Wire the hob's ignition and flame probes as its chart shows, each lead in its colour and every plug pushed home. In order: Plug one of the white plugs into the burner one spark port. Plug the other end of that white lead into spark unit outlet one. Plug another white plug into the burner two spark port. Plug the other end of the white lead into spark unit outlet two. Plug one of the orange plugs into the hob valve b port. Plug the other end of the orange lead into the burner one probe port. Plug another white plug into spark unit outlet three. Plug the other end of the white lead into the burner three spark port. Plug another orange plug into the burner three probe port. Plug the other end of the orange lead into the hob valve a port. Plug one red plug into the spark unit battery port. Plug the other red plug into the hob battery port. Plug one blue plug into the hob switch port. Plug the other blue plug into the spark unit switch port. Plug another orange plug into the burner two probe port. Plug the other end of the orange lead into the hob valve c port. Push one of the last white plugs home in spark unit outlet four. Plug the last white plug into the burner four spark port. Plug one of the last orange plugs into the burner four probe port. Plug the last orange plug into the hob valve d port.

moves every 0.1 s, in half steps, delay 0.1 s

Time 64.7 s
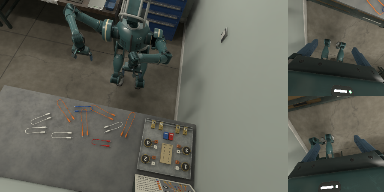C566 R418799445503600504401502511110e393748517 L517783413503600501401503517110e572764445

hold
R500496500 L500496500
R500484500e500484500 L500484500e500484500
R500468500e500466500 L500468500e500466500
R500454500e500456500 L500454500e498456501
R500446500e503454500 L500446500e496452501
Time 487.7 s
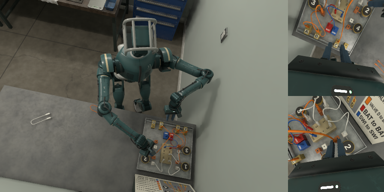C566 R563831276548584476451503413010e472771339 L590800339506593465400505497027e642756407

R521548487 L508482491504500499500
R512546492e529524506
R505540496
R502532499 L500500500
R503522500
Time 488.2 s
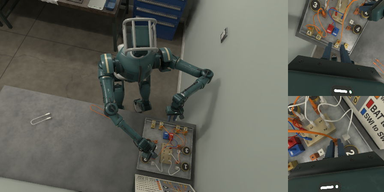C566 R567843274548584475451503413010e481779341 L592796337506594468400505497027e641754405

R500510500
R500504500
hold
hold
R498502501
R498504501
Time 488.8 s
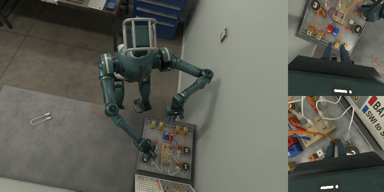C566 R568845274548584475451502413010e483781342 L592796337506594467400506497027e641754405

R499504498
hold
hold
R500502500
R500506500
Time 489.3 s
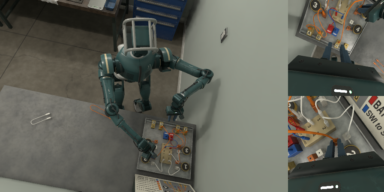C566 R567845274548584475451502413010e482781342 L592796337506594467400506497027e641754405

R500510500
R500512500
R500514500
R500516500
R500516500
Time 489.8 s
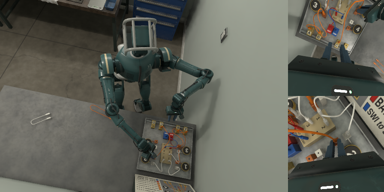C566 R567847274549584475451502413010e483782342 L592796337506594467400506497027e641754405

R500518500
R500520500
R500520500
R500516500
R500518500
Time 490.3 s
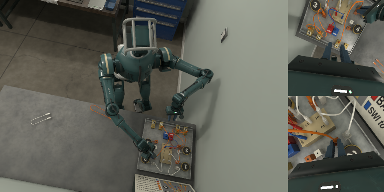C566 R567849274549583475451502413010e483784342 L592796337506594467400506497027e641754405

R500520500
R500522500
R500524500
hold
hold
R500526500
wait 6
R500516500
R500508500
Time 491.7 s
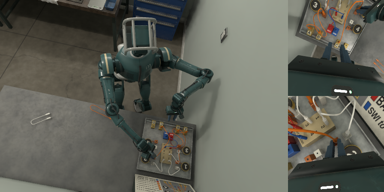C566 R567849274550583475451502413010e483784342 L592796338506594467400506497027e641754405

R500506500
L502500499
hold
hold
hold
R500504500
R500500500
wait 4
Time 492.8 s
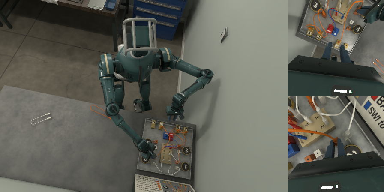C566 R567849274548584475451502413010e483784342 L592796337506594467400506497027e641754405

hold
R500498500
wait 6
R500498500500500500514
R500500500
hold
hold
hold
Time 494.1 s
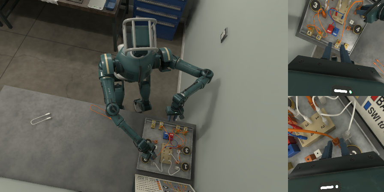C566 R567848274548584475451502413024e483783342 L592796337506594467400506497027e641754405

hold
hold
R495490504
R489478509
R479466513
R471458515500500500504
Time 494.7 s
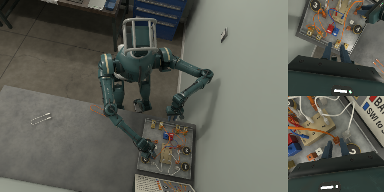C566 R566845275548584475451502413024e480782341 L592796337506594467400506497027e641754405

R461446515501502502500e440452488
R451440516503504503500
R442440516505508506500
R436442515507514508500
R434446515506518510500
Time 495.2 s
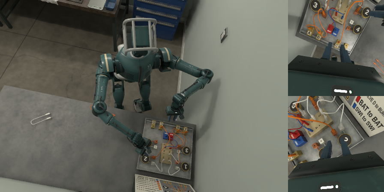C566 R552830279544586474447503416028e464769339 L592796337506594467400505497027e641754405

R432452516508520512503
R433454518510524512500e461450510
R436458518510526512496
R446468514512524511500
R457478511511520509500
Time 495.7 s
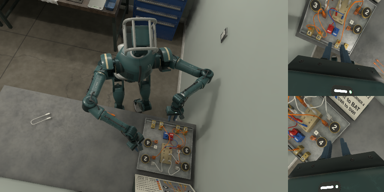C566 R533818284530592473429502429027e451756341 L592796337506594467400506497027e641754405

R470486508508514506500
R480490507504510505500
R490494503503506503500
hold
R500502500
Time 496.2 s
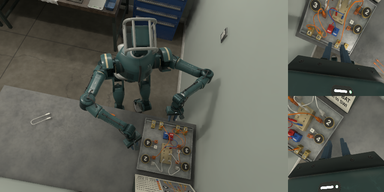C566 R527815286523594475422502437027e448753342 L592796337506594467400506497027e641754405

hold
hold
R496500501501504502500 L494500500
R491498502503508503500 L489500499498502501500
R485496505507512505500 L482500500
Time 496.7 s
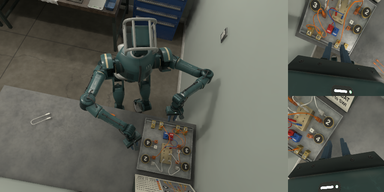C566 R526815286521595476421502439027e448753342 L591796337506594467400505497027e640754405

R481496509511518506500 L476502500497502500505
R475498511512524508500e507484502 L469502498497504500500
R472498511515526508500 L466502497497504500500
R471498512515528508500 L465500499497504500497
R472498514517526507500 L465502499497504500500
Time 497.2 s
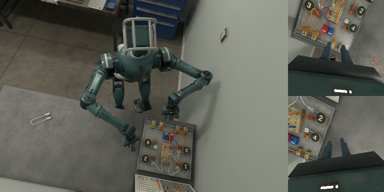C566 R519815289511598483410503456027e449750343 L584797337505593465400505500031e638753401

R472498516517526507500 L463502497497506500500
R472498514517528507500 L465502499497504500500
R472500514518528506500 L465504499497504500500
R473500515520526504500 L463504497496504501500
R472500516518526503500 L463504497496504501505
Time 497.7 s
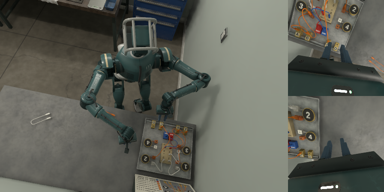C566 R510815294503600498402502482027e449749343 L574797336504592462400506504029e634753396

R475500517518526503500 L465504499497504500500
R475498517520526501500e494498502 L465504499497504500500e480492483
R476498515518526500500 L465504499497504500497
R476498515518526500500 L465504499497506500500
R476500518520526499500 L465504499496506501500
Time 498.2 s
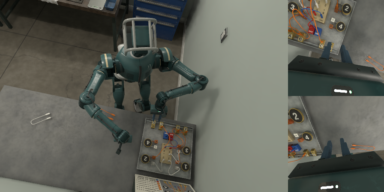C566 R503814299503599515400502507027e447750343 L564799335502591459401506508031e628752390

R477500517520526496500 L463506497
R479500518517526496500 L463506497497504500500
R477500520519528494500 L465506499497504500500
R477500520519526494500 L465504499496504501500
R477500517519526494500 L465504499496506501500
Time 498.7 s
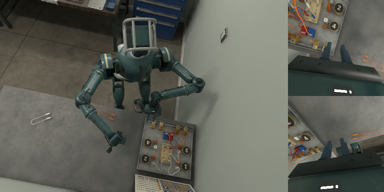C566 R497815305513594531406502533027e441752344 L554800335500590456401506512031e622752385

R479502515519526494500 L465506499496506501504
R482502516519526491500e471508509 L465506499e476496484
R482504516518526490500 L466508497498504501500
R480504517516524488500 L466508497497506500500
R482506518516524488500 L465508499496504501500
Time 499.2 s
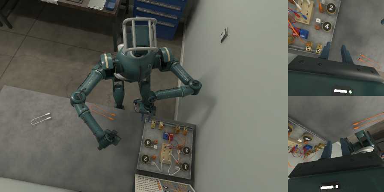C566 R492815311529586541417502555027e433755347 L544802334497589454402506517035e616752380

R480504517516526488500 L465508499496504501500
R482504516515526487500 L465510499497504500500
R483506517514526485500 L465510499497504500503
R483508517514524485500 L466508497496506501500
R482508516514524485500 L466510497496506501500
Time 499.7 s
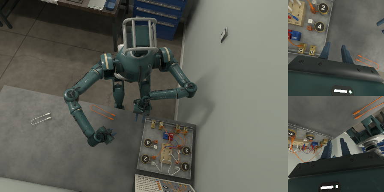C566 R488816316550575543433502574027e422760352 L534804333495587451402506520038e608753376

R483506514513526484500 L466512497496504501495e472500489
R482508516513526481500e458514534 L465510499496504501500
R481508514511524482500 L466508500496504501500
R484506512510520484500 L470508499498504501500
R488506510508518488500 L476508497498504501500
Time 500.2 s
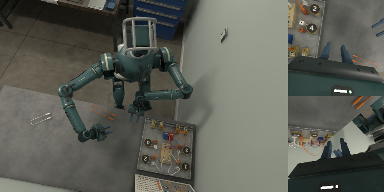C566 R484818321570561537453501588027e410765361 L525807333492585448403506524033e601754373

R491504508505514490500 L483506499
R494504505503510492500 L487506500
R497502503
hold
hold
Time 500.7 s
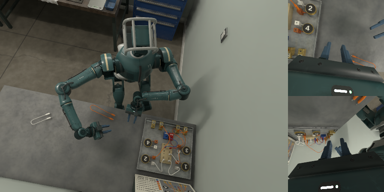C566 R483819322578554532461501592027e405768367 L521809332491585447403506525033e597755371

hold
L500500500499502498500
B499499500
L500500500500500500500 B498496500
B497493501
B496491501
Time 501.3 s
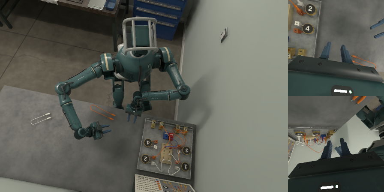C566 R482818322578554532461501592027e404768367 L521809333491584447404506526033e597755372

B495489501
B494486501
B492483501
B491481501
B490479502
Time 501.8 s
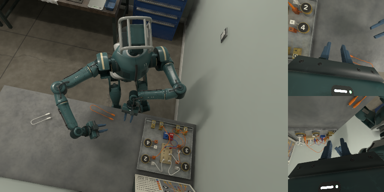C566 R475819323577554533461501592027e397768368 L514809334491584447404506526033e589755373

B490477502
B489474502
B487472502
B486471502
B486470503
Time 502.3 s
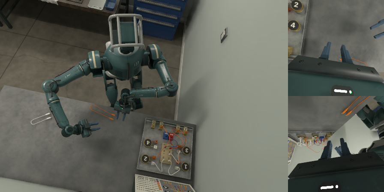C566 R461819326577554533460501592027e383768369 L500809336492584447403506525033e575755376

B485468503
B485466503
B484464503
B483463503
B483463503
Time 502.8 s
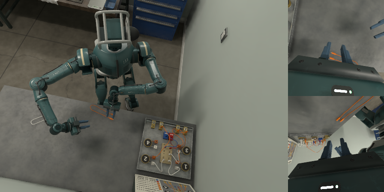C566 R443818329577554534459501591027e364768371 L481809340493584447403506524033e556755381

B483462503
B482461503
B482461503
B482461503
B482461503
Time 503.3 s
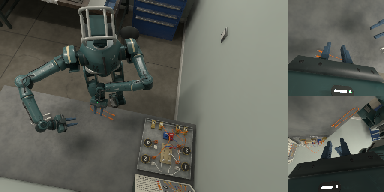C566 R421818332576554535458501591027e342768374 L460809344493584447403506523033e534755385

B482461503
B482461503
B483461503
B483462503
B483463503
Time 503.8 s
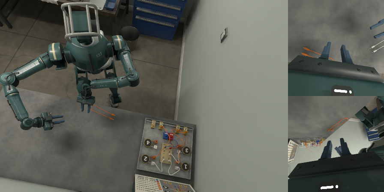C566 R399818335576554536457501590027e319768376 L437808347494584447403506521033e511755390

B483464503
B484465503
B485467503
B486468502
B486470502
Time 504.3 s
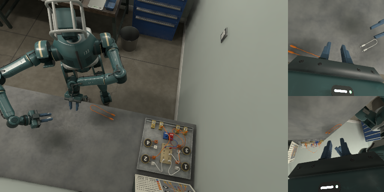C566 R379819338576554537456501590027e299768377 L417809350494584447402506520033e491755393

B487471502
B488473502
B489475502
B490478502
B490480502
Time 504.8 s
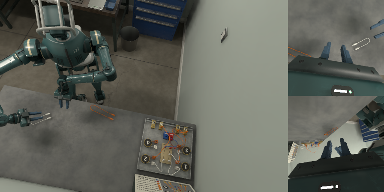C566 R363819339575554537455501589027e283768379 L401809352495584447402506520033e474755396

B491482502
B493484501
B494487501
B495489501
B496492501
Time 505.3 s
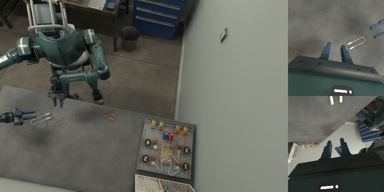C566 R353819340575554538455501589027e272768379 L391809353495584447402506519033e464755398

B498495500
B499497500
hold
hold
hold
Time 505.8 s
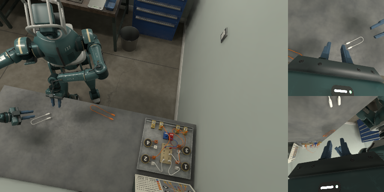C566 R350819341575554538454501589027e270768379 L388809354495584447402506519033e461755398

R504508502
R507518505500502500500
R511530509
R513540510500502500500
R518550511500504500500
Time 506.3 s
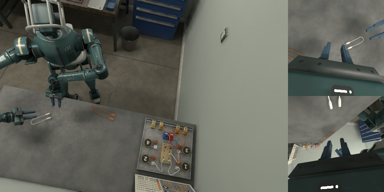C566 R352823342575554537455501589027e270769379 L388809354495584447402506519033e461755398

R519558513
R516562513500502500500
R515562511500502500500
R513562510500504500500
R512564508
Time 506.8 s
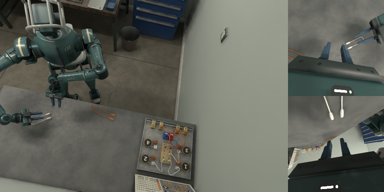C566 R357840345576554535458500591027e272774378 L388809354495584447402506519033e461755398

R511564506
R510562505e515536493
R507556502
R504548502
R503534500e510524499
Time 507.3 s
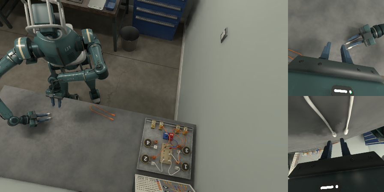C566 R360856346577554535459500591027e276782375 L388809354495584447402506519033e461755398

R503524500
R501512502
R500504500
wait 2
R500500500500500500473
hold
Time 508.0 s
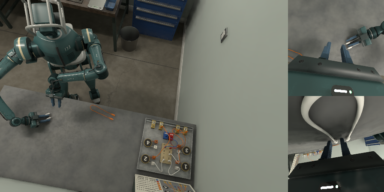C566 R360861347577554535459501591027e277786375 L388809354495584447402506519033e461755398

hold
hold
hold
hold
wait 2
R500490500
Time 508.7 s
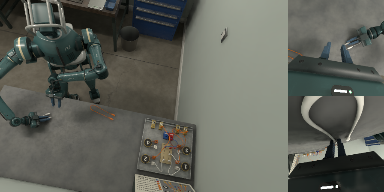C566 R360861347577554535459501591011e277786375 L388809354495584447402506519033e461755398

R500478500
R500466497
R500458497
R497448497500500503500
R499440496
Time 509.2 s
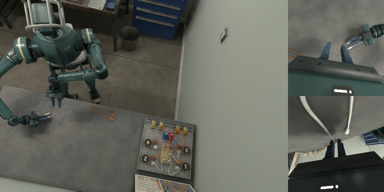C566 R360854346577554534459501591011e275783376 L388809354495584447402506519033e461755398

R502438493500502503500
R508438491500502503500
R512442487498502504500
R517444483498502504500
R523444480497504503500
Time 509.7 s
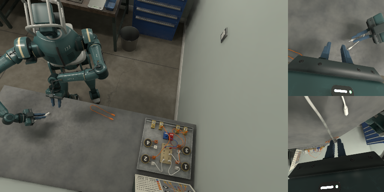C566 R361838344575557533460500592011e273777377 L388809354495584447402506519033e461755398

R524444479497506503500
R526446478498506504500e512474487
R527446479498506504500
R527446479498506504500
R527446482500506503500
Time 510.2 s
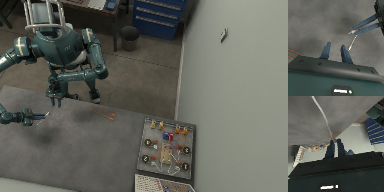C566 R368822338575560528465501594011e275771374 L388809354495584447402506519033e461755398

R525444483500504503500
R521442485498504504500
R518440487498504504500
R518440490498504501500
R518440490498504501500e515470493
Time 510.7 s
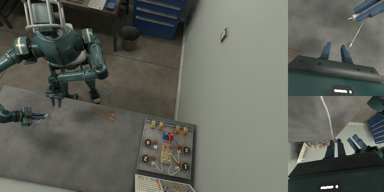C566 R374807333574563524469500595011e280765371 L388809354495584447402506519033e461755398

R518440490500504503500
R516438491498504504500
R516440491
R515440490500504503500
R516440491500504503500
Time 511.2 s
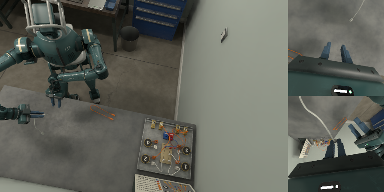C566 R379790331573565521472501596011e285758368 L388808354495584447402506519033e461755398

R515440495500504503500
R513440497498504501500e519466497
R512446495498502501500
R510454497498502501500
R507468499
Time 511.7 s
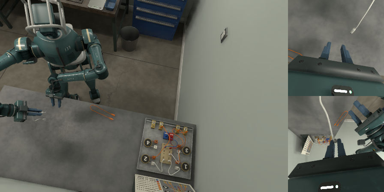C566 R382774329572567518475501597011e290750367 L388808354495584447402506519033e461755398

R503478497500502500500
R502490499
hold
hold
R500500500
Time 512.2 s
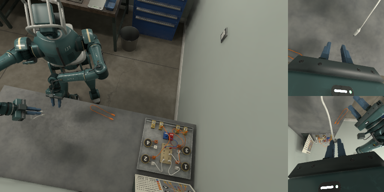C566 R384769328572567517476501597011e292748367 L388809354495584447402506519033e461755398

hold
hold
hold
hold
hold
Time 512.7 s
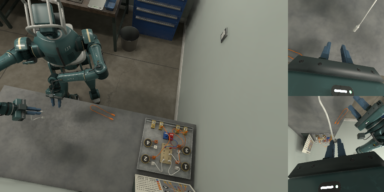C566 R384769328572567517476501597011e292748367 L388809354495584447402506519033e461755398

hold
hold
hold
hold
hold
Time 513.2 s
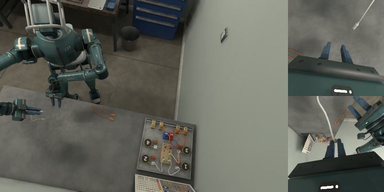C566 R384769328572567517476501597011e292748367 L388809354495584447402506519033e461755398

hold
hold
hold
hold
hold
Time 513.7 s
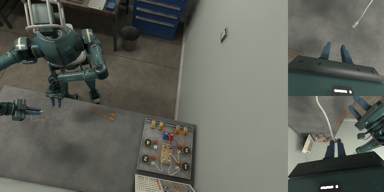C566 R384769328572567517476501597011e292748367 L388809354495584447402506519033e461755398

hold
hold
hold
hold
hold
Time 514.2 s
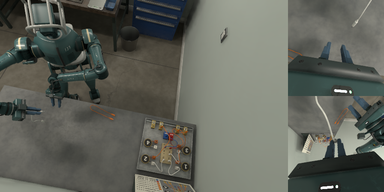C566 R384769328572567517476501597011e292748367 L388809354495584447402506519033e461755398

hold
hold
hold
hold
hold
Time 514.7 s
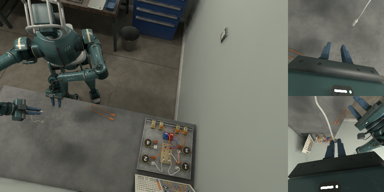C566 R384769328572567517476501597011e292748367 L388809354495584447402506519033e461755398

hold
hold
hold
hold
hold
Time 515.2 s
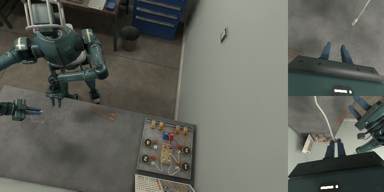C566 R384769328572567517476501597011e292748367 L388809354495584447402506519033e461755398

hold
hold
hold
hold
hold
hold
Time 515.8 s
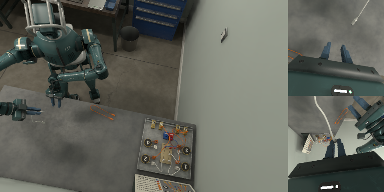C566 R384769328572567517476501597011e292748367 L388809354495584447402506519033e461755398

hold
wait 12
L493504498
L485510495500502500500
L477516488500504500500
L471518485502504499500
